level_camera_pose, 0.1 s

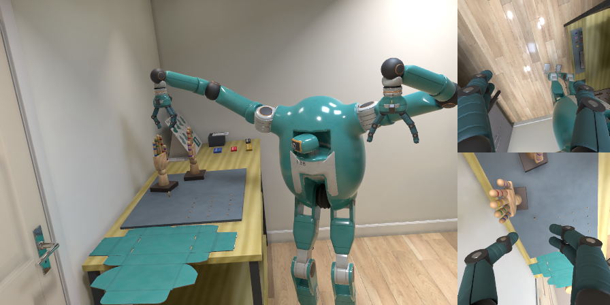R -345 359 1965, 1 100 -4, 93 -2 -36, 50, tips 0 -34 145, 12 33 147, -12 33 146. L 523 382 1391, 0 100 0, -90 0 43, 126, tips 0 75 145, 12 -74 147, -12 -74 147. Base. Camera 1560, -3 26 97, 99 11 0
R414590741501600496593498464050t500500500i500500500m500500500 L631595598500600500410500543126t500500500i500500500m500500500 B500500500

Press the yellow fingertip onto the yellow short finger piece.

R421589733501600495593497464050 L631596598
